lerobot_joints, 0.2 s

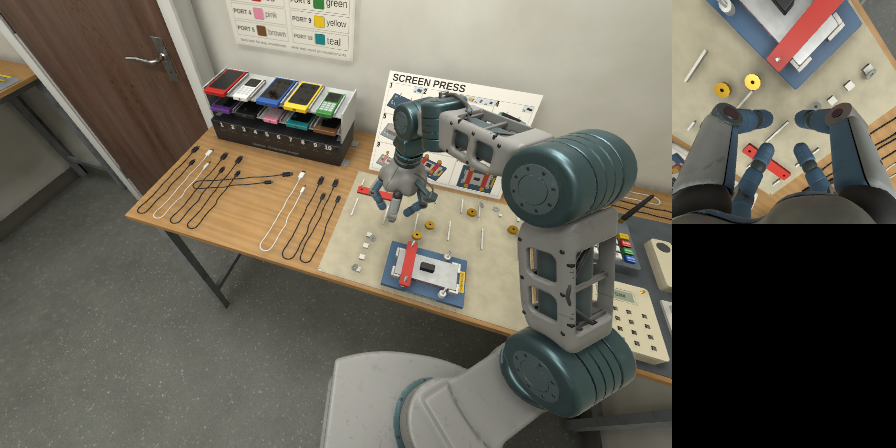R joints 55 -86 30 85 -1 65 -47, 526 87 97, -1 0 -100, 20 98 0, 45, tips 0 -32 158, 31 0 157, 0 32 158, -32 0 158. Torso joints 530. Base. Camera 13 173 690, 59 8 -80, 13 -99 0
{"j1.pos": 55.3, "j2.pos": -85.9, "j3.pos": 29.8, "j4.pos": 85.4, "j5.pos": -1.0, "j6.pos": 65.3, "j7.pos": -47.0, "grip.pos": 28, "thumb_x.pos": 0.0, "thumb_y.pos": -31.8, "thumb_z.pos": 157.6, "index_x.pos": 31.5, "index_y.pos": 0.0, "index_z.pos": 157.3, "middle_x.pos": 0.0, "middle_y.pos": 31.7, "middle_z.pos": 157.6, "ring_x.pos": -31.6, "ring_y.pos": 0.0, "ring_z.pos": 157.5, "t1.pos": 529.9, "forward.pos": 0.0, "left.pos": 0.0, "turn_left.pos": 0.0}

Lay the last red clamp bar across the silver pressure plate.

{"j1.pos": 47.1, "j2.pos": -76.4, "j3.pos": 38.7, "j4.pos": 72.4, "j5.pos": -0.1, "j6.pos": 69.1, "j7.pos": -71.1, "grip.pos": 28, "thumb_x.pos": 0.0, "thumb_y.pos": -31.8, "thumb_z.pos": 157.6, "index_x.pos": 31.6, "index_y.pos": 0.0, "index_z.pos": 157.2, "middle_x.pos": 0.0, "middle_y.pos": 31.8, "middle_z.pos": 157.6, "ring_x.pos": -31.7, "ring_y.pos": 0.0, "ring_z.pos": 157.5, "t1.pos": 530.3, "forward.pos": 0.0, "left.pos": 0.0, "turn_left.pos": 0.0}
